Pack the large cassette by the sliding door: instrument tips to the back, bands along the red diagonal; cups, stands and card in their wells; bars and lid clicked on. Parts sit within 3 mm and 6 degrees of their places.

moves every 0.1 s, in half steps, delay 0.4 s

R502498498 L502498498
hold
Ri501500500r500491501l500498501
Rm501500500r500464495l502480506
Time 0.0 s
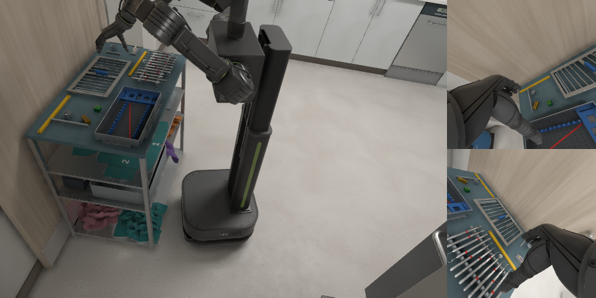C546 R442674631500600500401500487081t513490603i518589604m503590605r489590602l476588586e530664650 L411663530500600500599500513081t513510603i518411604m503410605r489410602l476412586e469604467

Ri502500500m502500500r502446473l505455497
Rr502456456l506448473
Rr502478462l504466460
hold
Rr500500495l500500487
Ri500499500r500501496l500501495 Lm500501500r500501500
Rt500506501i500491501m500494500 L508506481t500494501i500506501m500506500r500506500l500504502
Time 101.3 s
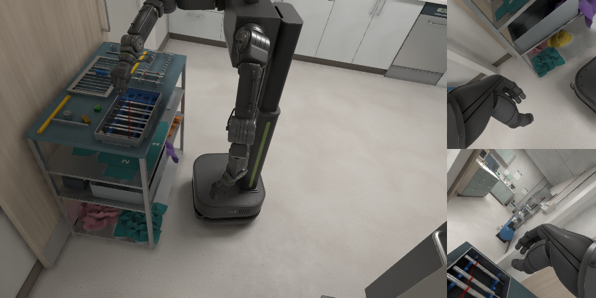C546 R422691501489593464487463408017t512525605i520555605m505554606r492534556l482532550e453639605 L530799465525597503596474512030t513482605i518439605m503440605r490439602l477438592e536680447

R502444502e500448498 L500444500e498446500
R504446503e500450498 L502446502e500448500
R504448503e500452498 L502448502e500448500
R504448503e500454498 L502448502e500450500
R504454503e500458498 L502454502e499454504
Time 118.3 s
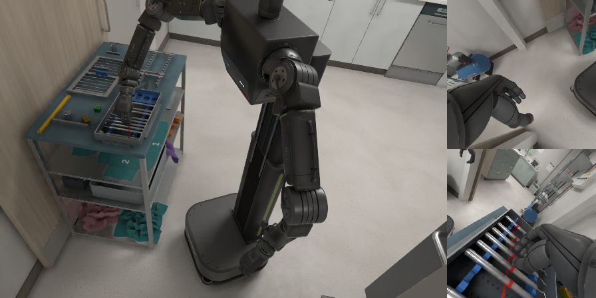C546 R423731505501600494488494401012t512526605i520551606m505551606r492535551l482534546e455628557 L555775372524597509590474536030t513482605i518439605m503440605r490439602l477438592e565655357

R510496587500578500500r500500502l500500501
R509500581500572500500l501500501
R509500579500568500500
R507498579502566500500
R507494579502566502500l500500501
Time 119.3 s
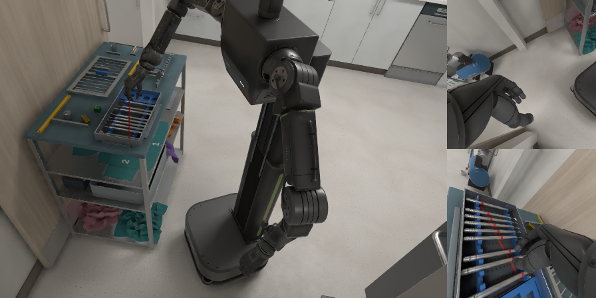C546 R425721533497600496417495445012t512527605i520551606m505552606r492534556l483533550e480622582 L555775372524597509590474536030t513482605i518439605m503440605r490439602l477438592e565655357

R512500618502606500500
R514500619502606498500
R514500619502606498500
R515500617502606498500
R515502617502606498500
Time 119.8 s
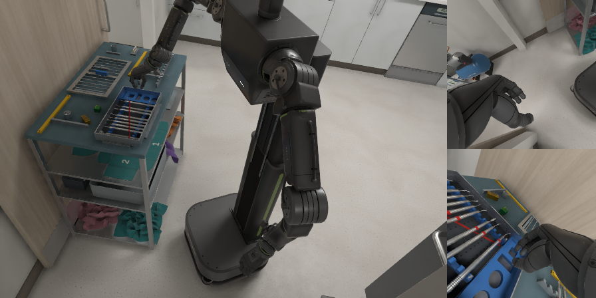C546 R426721555494600499401494509012t512527605i520551606m505552606r492534556l482533550e484618585 L555775372524597509590474536030t513482605i518439605m503440605r490439602l477438592e565655357

R513502616500606498500
R513502616500608498500
R511500614500604498500
R512500608500600498500
R510516587500582498500
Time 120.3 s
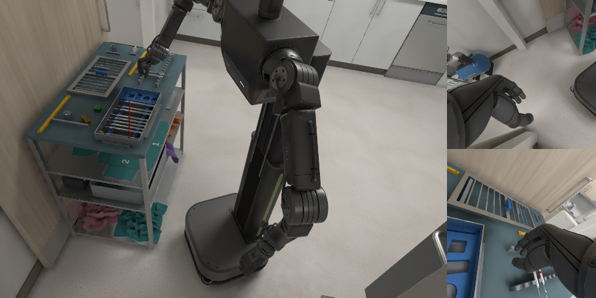C546 R428721580496600504433494574012t512527605i520551606m505552606r492534556l482533550e484618585 L555775372524597509590474536030t513482605i518439605m503440605r490439602l477438592e565655357

R509536561500560500500
R506544534500536500500
R503540515
R501526504
hold
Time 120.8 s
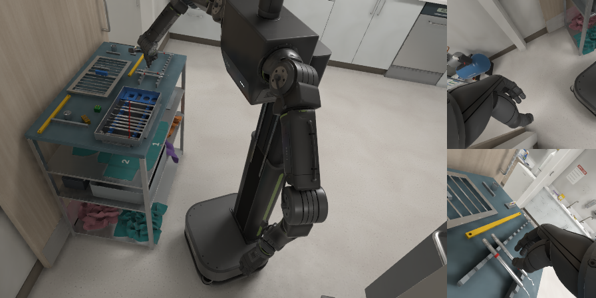C546 R430721603500600506498494600012t512527605i520551606m505552606r492534556l482533550e482623582 L555775372524597509590474536030t513482605i518439605m503440605r490439602l477438592e565655357

hold
hold
hold
hold
hold
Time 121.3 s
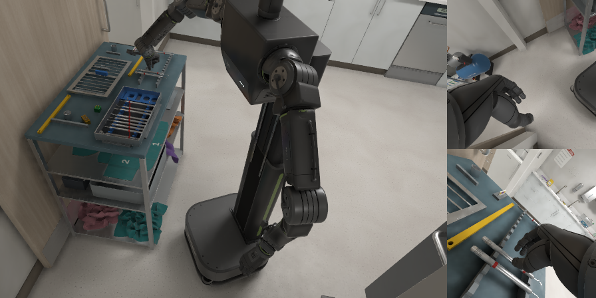C546 R431728607501600505514495599012t512527605i520551606m505552606r492534556l482533550e479631579 L555775372524597509590474536030t513482605i518439605m503440605r490439602l477438592e565655357

R502512500
R502526500
R502534498
R502530498
R502520498
Rt500503500i500496500m500496500
Rt500505500i500494500m500494500
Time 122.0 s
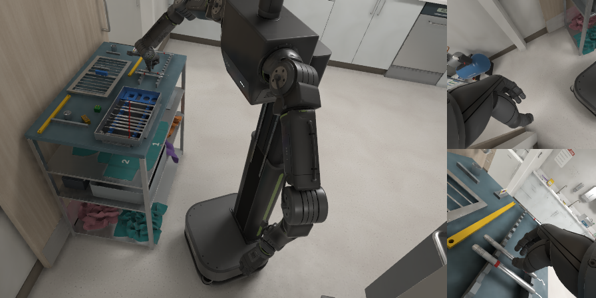C546 R431731607501600505514495599012t512527605i520551606m505552606r492534556l482533550e479633578 L555775372524597509590474536030t513482605i518439605m503440605r490439602l477438592e565655357

Rt500505500i500493500
Rt500502499i500497499m500498499
Rt501506498i499497498m500498498r500500499l500500499
Rr500500498l500500498
Rr500500497
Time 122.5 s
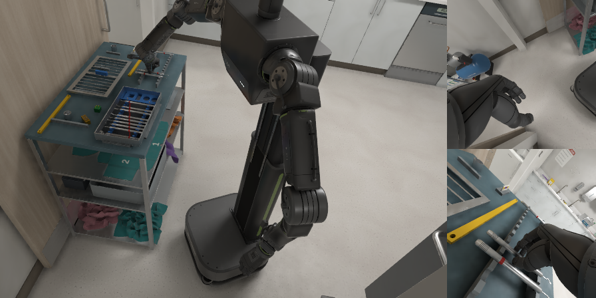C546 R431735607501600505514494599007t512529605i520548606m505549606r492534556l482533550e478636576 L555775372524597509590474536030t513482605i518439605m503440605r490439602l477438592e565655357

Rl501500498
Re514514503
Rr500501498l500501498e524522504
Re532530504
Re534532502
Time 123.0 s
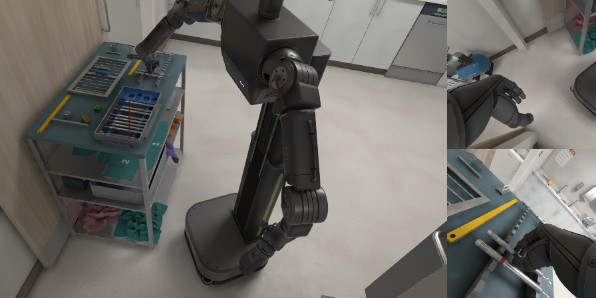C546 R431735607501600505514494599007t513529605i520548606m505548605r492534553l482533548e478636576 L555775372524597509590474536030t513482605i518439605m503440605r490439602l477438592e565655357

Re533536500
R502498500e535540497
Re538546493
Re539550487
Re538554481
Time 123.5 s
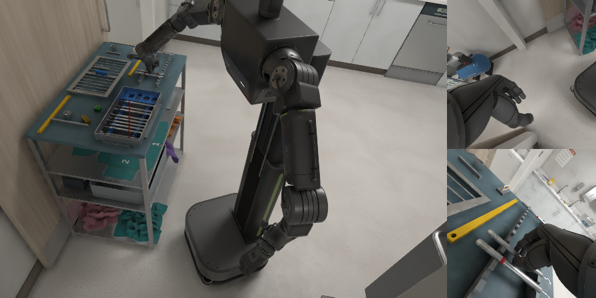C546 R431735607501600505514495599007t513529605i520548606m505549605r492535551l482534546e482640577 L555775372524597509590474536030t513482605i518439605m503440605r490439602l477438592e565655357

Re537558475
Re535560468
Re530562461
Re525562454
Re520562447
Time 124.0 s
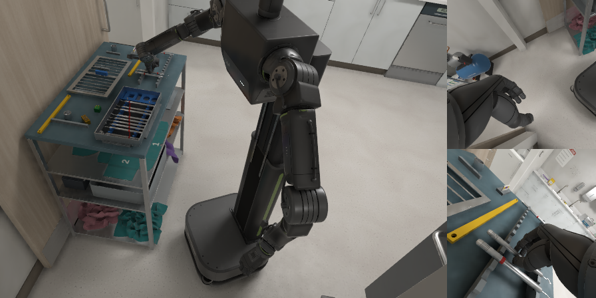C546 R431735607501600505514495599007t513529605i520549606m505549605r492535551l482534546e490650575 L555775372524597509590474536030t513482605i518439605m503440605r490439602l477438592e565655357

Re513560441
R502500500e504556436
Re497552430
R502500500e489548427
Re482542423
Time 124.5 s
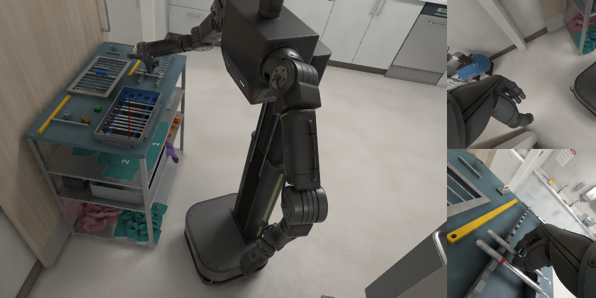C546 R431734607501600505514495599007t513529605i520548606m505549605r492535551l482534546e496662567 L555775372524597509590474536030t513482605i518439605m503440605r490439602l477438592e565655357

R502498500e476534424
R502486498e483524442
R502468498e495514464
R501440494502494500500e512512482
R500418488500486500500e519516477
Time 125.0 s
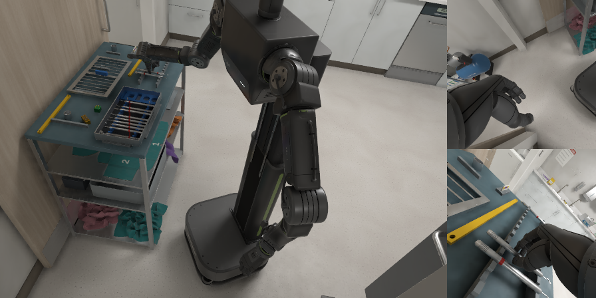C546 R431734608501600505514495599007t513529605i520548606m505549605r492535551l482534546e495673553 L555775372524597509590474536030t513482605i518439605m503440605r490439602l477438592e565655357

R498428469500462500500e531528455
R499454449500436500500e552534449
R500478433500414500500
R500490425502404500500
R498496422502398502500
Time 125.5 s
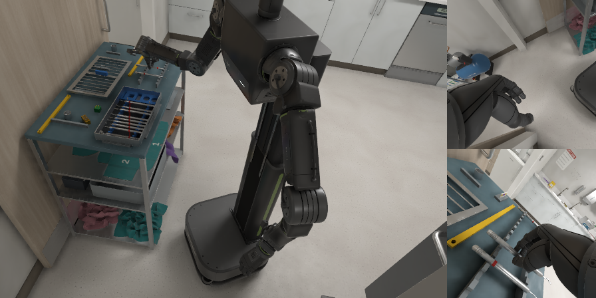C546 R431725606500600505509495599007t513529605i520548606m505549605r492535551l482534546e495676545 L555775372524597509590474536030t513482605i518439605m503440605r490439602l477438592e565655357

R497500420500398502500e605490546
R497500418498396502500
R497502418498396500500
R498502416498396500500
R496502416498396500500
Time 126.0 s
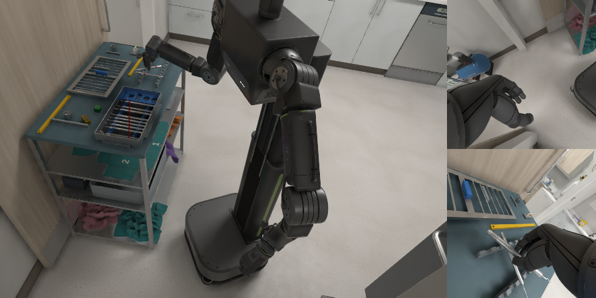C546 R430721593498600506450494587007t513529605i520548606m505549605r492535551l482534546e510682539 L555775372524597509590474536030t513482605i518439605m503440605r490439602l477438592e565655357

R498500416496396499500
R497500418496396501500
R497502418496398499500
R497502420496398499500
R497500420496398499500e447430575
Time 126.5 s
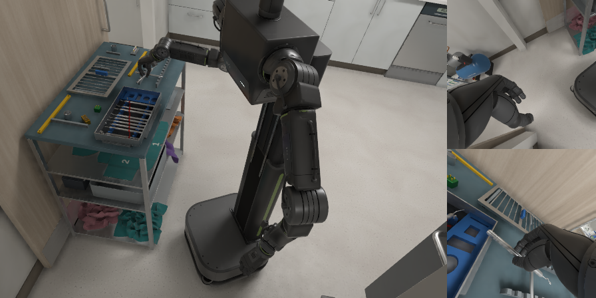C546 R429721576495600504405495531007t513529605i520548606m505549605r492535551l482534546e526675553 L555775372524597509590474536030t513482605i518439605m503440605r490439602l477438592e565655357

R497500420496398499500e435448553
R497500420496398499500e427468529
R497498420498396500500
R497498420498396500500
R497498420498398500500
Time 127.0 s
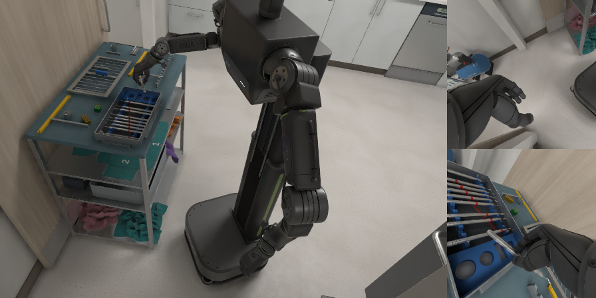C546 R428721559495600499408495460007t513529605i520548606m505549605r492535551l482534546e523660573 L555775372524597509590474536030t513482605i518439605m503440605r490439602l477438592e565655357

R497506430498410500500
R497518442498424500500
R499536461498448500500
R500552478
R502552490498488498500
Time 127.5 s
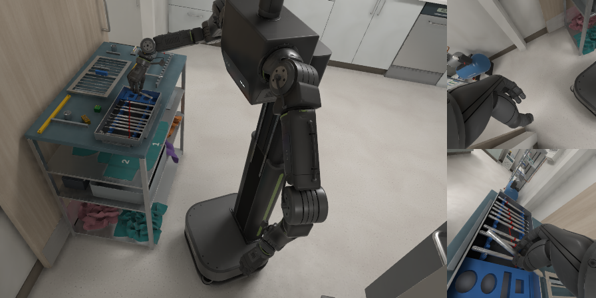C546 R428721542497600496458495409007t513529605i520548606m505549605r492535551l482534546e508656575 L555775372524597509590474536030t513482605i518439605m503440605r490439602l477438592e565655357

R503540496
R502522500
hold
hold
hold
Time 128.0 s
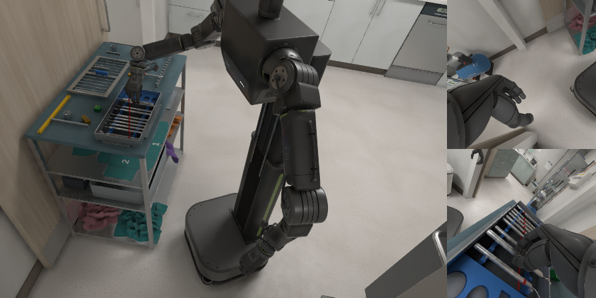C546 R427730536499600494486494401007t513529605i520548606m505549605r492535551l482534546e497660569 L555775372524597509590474536030t513482605i518439605m503440605r490439602l477438592e565655357

hold
hold
R502500500
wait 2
R502508498502500502500
R502516498
hold
R502508500t500504499i500498500m500498500
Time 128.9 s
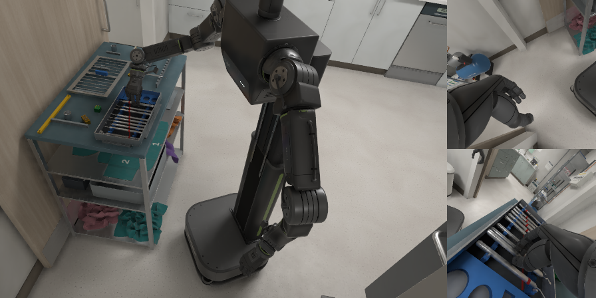C546 R427732536500600494486494401007t513529605i520548606m505549605r492535551l482534546e496662567 L555775372524597509590474536030t513482605i518439605m503440605r490439602l477438592e565655357

R502502500t500501500i500499500m500499500
Rt500499500i500501500m500501500
Rt500498500
Rt500497500i500502499m500502499
hold
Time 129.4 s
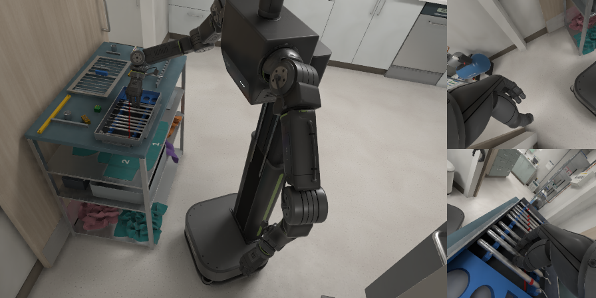C546 R427734536499600495486495401007t513530605i520549606m505549606r492535551l482534546e496663566 L555775372524597509590474536030t513482605i518439605m503440605r490439602l477438592e565655357

Rt500496500m500502500
hold
R502496500t500495501m500502501
R502478500t500495501
R502454502t500495502m500502501
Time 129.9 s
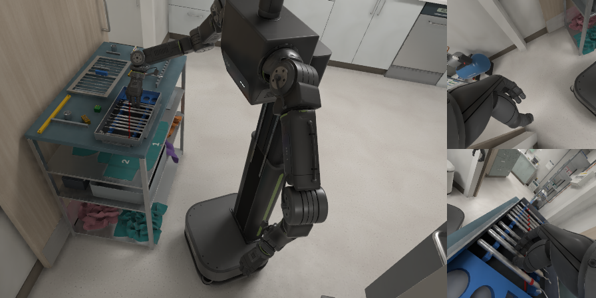C546 R427734535499600495486495401009t513529604i520551605m505551605r492535551l482534546e496663566 L555775372524597509590474536030t513482605i518439605m503440605r490439602l477438592e565655357

R502420502t500497501i500501501m500501500
R502392500t500501500i500501500m500500499r500500502l500500501
R502370500t500503499m500499499l500499502
R502362500
R502374498498500500500i499500500r499500502l500499502e504436545
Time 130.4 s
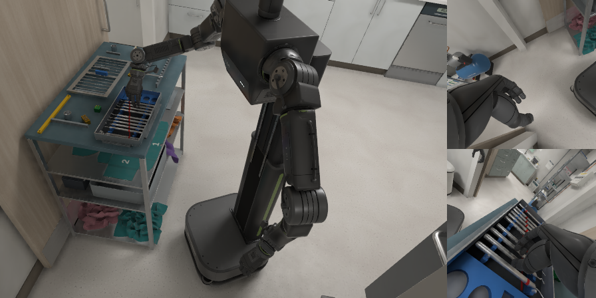C546 R427730536499600495486495401015t512524605i520551605m505553606r492535551l482534546e496661568 L555775372524597509590474536030t513482605i518439605m503440605r490439602l477438592e565655357

R502396498e496430542
R502434498e494446531
Rr500500501l501500501
hold
Rr500499501
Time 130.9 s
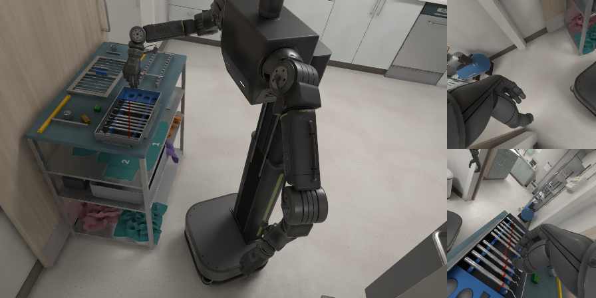C546 R427705536498600495486495401013t513527604i520552605m505552605r492535554l482532549e499650578 L555775372524597509590474536030t513482605i518439605m503440605r490439602l477438592e565655357

R502498500
hold
R502498498
R503502493503502496500
R501508482507506493500
R502516470512512488500e479500492
R500522457519518483500e470502488
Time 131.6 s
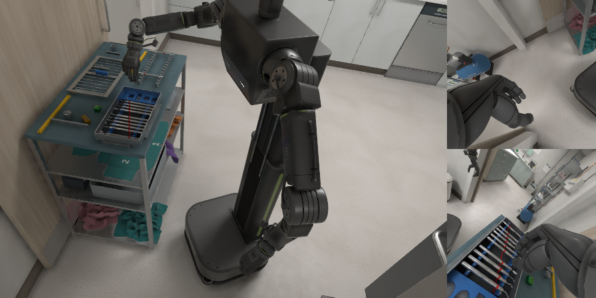C546 R427698536499600495486495401012t513527604i519552605m505552605r491534555l482532550e498644582 L555775372524597509590474536030t513482605i518439605m503440605r490439602l477438592e565655357

R500524447524524482500e460502484
R499526439530530483500e452498483
R498524435531538486500e446492482
R494522434532546494500e444484483
R492516435530552502500e444478483
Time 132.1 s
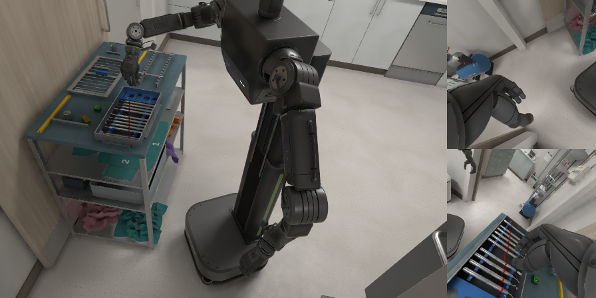C546 R428701531506600502479504402012t513527604i519552605m505552605r491534555l482532550e495643581 L555775372524597509590474536030t513482605i518439605m503440605r490439602l477438592e565655357

R491512441525556509500e446470486
R490506445517558516500e449464488
R491500451508558522500e455460491
R492496458499556526500e460458495
R495492464491554527500e468460496
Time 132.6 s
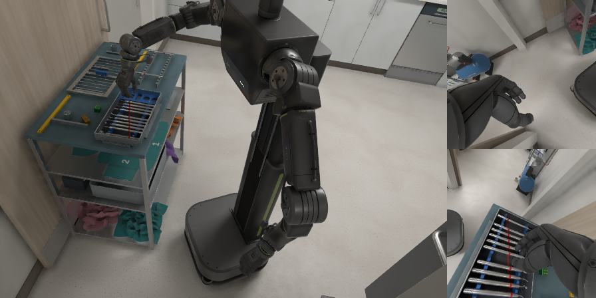C546 R426706518517596521452527416012t513527604i519552605m505552605r491534555l482532550e484642577 L555775372524597509590474536030t513482605i518439605m503440605r490439602l477438592e565655357

R498488469483548525500e476460499
R503486474479542523500e480460500
R506486479476534518500e486466501
R507488483477528514500e489472502
R509490487480522508500e493478503
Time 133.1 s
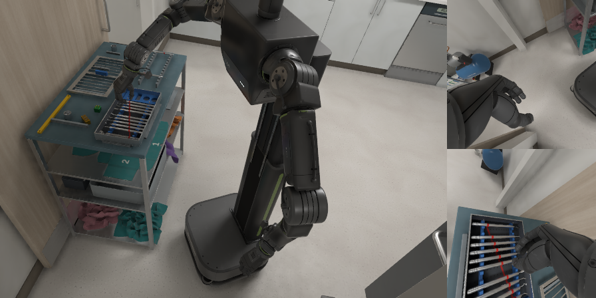C546 R424706508510598519420519443012t513527604i519552605m505552605r491534555l482532550e475634575 L555775372524597509590474536030t513482605i518439605m503440605r490439602l477438592e565655357

R508492491485516505500e496484501
R507496495
hold
R504500501498502502500
R502498500
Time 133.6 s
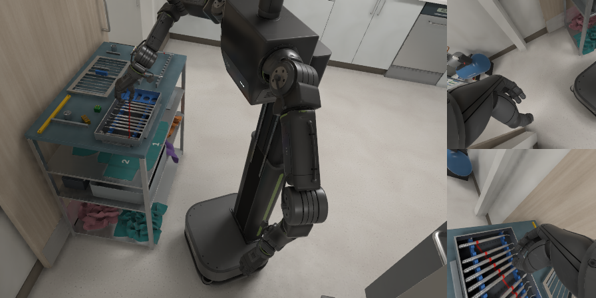C546 R424704504501600503408502460012t513527604i519552605m505552605r491534555l482532550e472628575 L555775372524597509590474536030t513482605i518439605m503440605r490439602l477438592e565655357

hold
hold
R502502521500512500500
R504508543500526500500
R507514579500548500500
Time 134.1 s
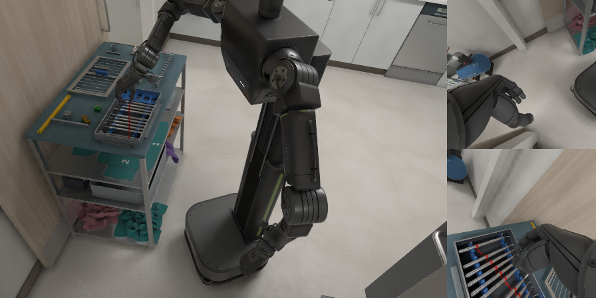C546 R425703503500600500407500463012t513527604i519552605m505552605r491534555l482532550e472626575 L555775372524597509590474536030t513482605i518439605m503440605r490439602l477438592e565655357

R510518608500566502500
R511522636500582502500
R512526653502594502500
R510528663502600502500
R511528665504602503500
R511528667504602503500
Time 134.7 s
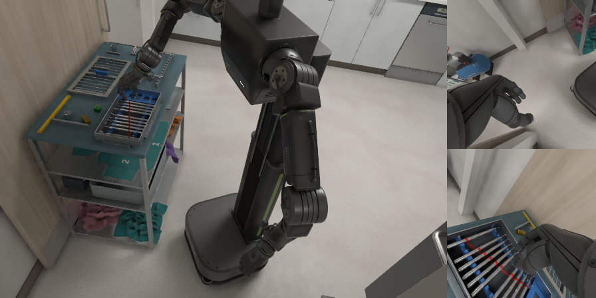C546 R425705513500600500401500485012t513527604i519552605m505552605r491534555l482532550e475625578 L555775372524597509590474536030t513482605i518439605m503440605r490439602l477438592e565655357

R511528669504602503500
R511528667504602503500
R511528667504604501500
R513528667504604501500
R511528665504602501500
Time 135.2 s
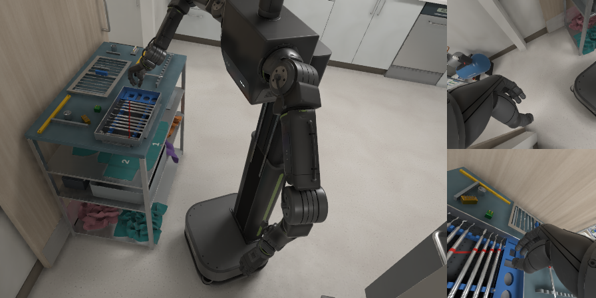C546 R427711546499600500414499551012t513527604i519552605m505552605r491534555l482532550e481620582 L555775372524597509590474536030t513482605i518439605m503440605r490439602l477438592e565655357

R511526655504596501500
R511528636504586501500
R507538601504564501500e474536477
R506550564502542500500e471544472
R502548533e478542476
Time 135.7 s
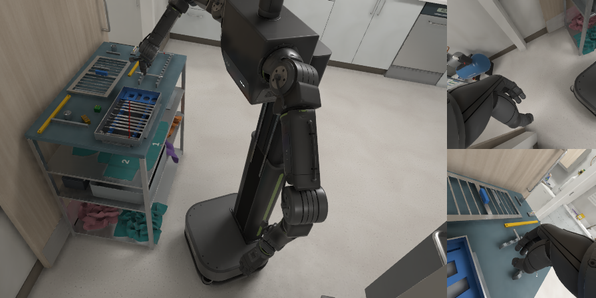C546 R429717580499600503470497595012t513527604i519552605m505552605r491534555l482532550e481620583 L555775372524597509590474536030t513482605i518439605m503440605r490439602l477438592e565655357

R502536513
R501520504
hold
R502502500
R502500498
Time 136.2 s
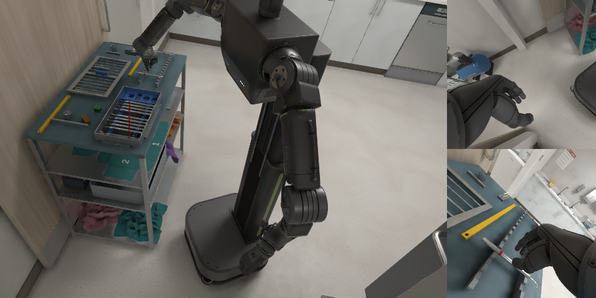C546 R430726600500600505513495599012t513527604i519552605m505552605r491534555l482532550e477627579 L555775372524597509590474536030t513482605i518439605m503440605r490439602l477438592e565655357

hold
hold
R502498498500502500500
hold
hold
R502498500500500500500
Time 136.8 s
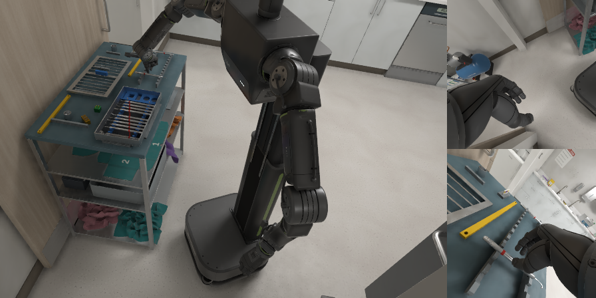C546 R430729601500600505513495599012t513527604i519552605m505552605r491534555l482532550e477630578 L555775372524597509590474536030t513482605i518439605m503440605r490439602l477438592e565655357

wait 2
R502512500
R502526498
R502534498
R502530500
R502520500
Rt500502500i500497500m500498500
Rt500504500i500495500m500496500
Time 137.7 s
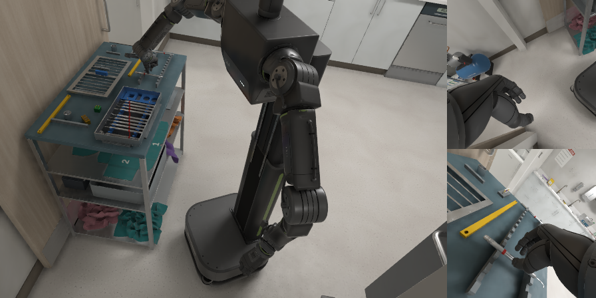C546 R430730601501600505514495599012t513527604i519552605m505552605r491534555l482532550e476631577 L555775372524597509590474536030t513482605i518439605m503440605r490439602l477438592e565655357

Rt500504500m500496500
Rt500504500i500495500m500495500
Rt500502499i500499499m500499499
Rt500505498i500498499m500499499r500500498l500501499
R502496498l500500498
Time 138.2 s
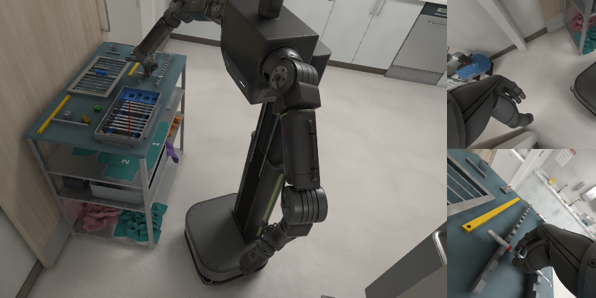C546 R430735601501600505514495599009t513528604i520550605m505550605r491534555l482532550e475635575 L555775372524597509590474536030t513482605i518439605m503440605r490439602l477438592e565655357

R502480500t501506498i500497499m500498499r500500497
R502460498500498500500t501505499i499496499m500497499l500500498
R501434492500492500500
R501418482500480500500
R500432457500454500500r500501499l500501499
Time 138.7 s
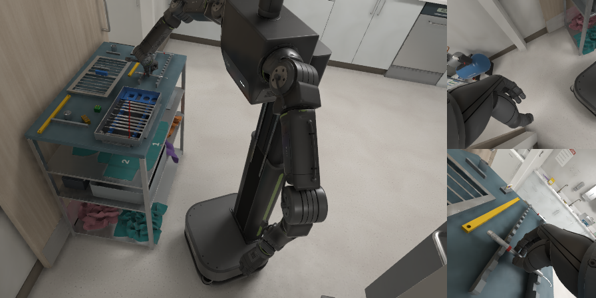C546 R430735601501600505514495599007t513529604i520549605m505549605r491534554l482533549e475635575 L555775372524597509590474536030t513482605i518439605m503440605r490439602l477438592e565655357

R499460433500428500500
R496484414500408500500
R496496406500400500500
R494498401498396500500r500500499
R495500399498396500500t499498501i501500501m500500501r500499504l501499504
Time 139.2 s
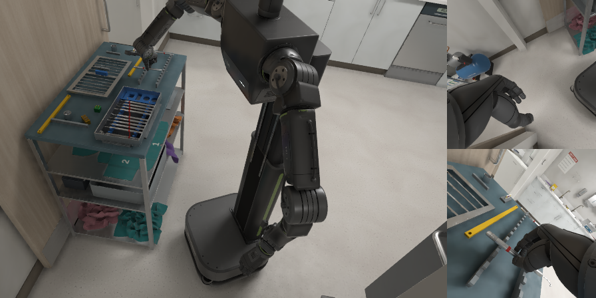C546 R430723598500600505503495600007t513529605i520548605m505549605r491534552l482533547e479625580 L555775372524597509590474536030t513482605i518439605m503440605r490439602l477438592e565655357

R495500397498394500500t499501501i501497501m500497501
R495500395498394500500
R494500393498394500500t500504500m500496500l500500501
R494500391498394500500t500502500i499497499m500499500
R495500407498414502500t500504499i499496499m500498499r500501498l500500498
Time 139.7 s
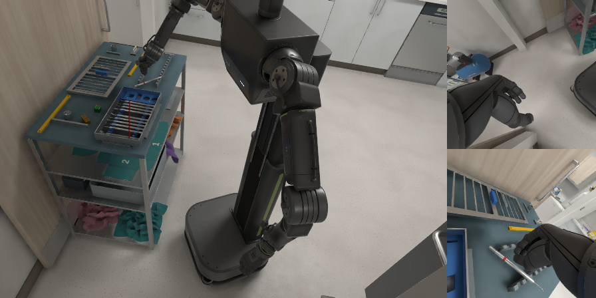C546 R428721579497600505439495579000t513534603i519545605m505546604r492534552l482533547e483619584 L555775372524597509590474536030t513482605i518439605m503440605r490439602l477438592e565655357

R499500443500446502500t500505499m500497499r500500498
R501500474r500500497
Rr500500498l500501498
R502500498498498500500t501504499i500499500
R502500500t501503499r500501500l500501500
